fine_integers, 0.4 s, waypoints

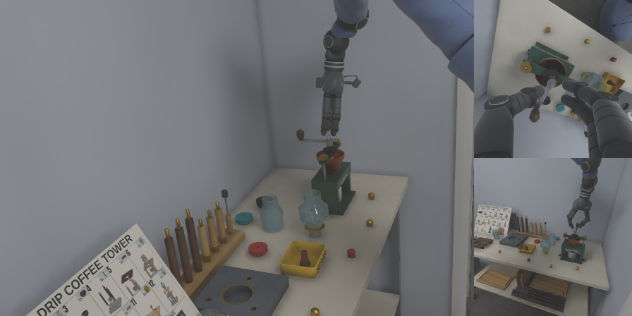R 394 -910 1047, 16 9 -98, 1 100 9, 31, tips 0 -28 176, 15 26 178, -15 26 178. Base. Camera 506 687 1620, 11 -92 -37, -99 -6 -13
39435,-91019,104683,309,29784,1342,3137,0,-2755,17605,1517,2619,17812,-1517,2646,17803,0,0,0

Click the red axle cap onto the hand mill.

39121,-84315,105632,-62,30116,1203,3130,0,-2748,17610,1517,2586,17822,-1517,2634,17809,2,1,-1
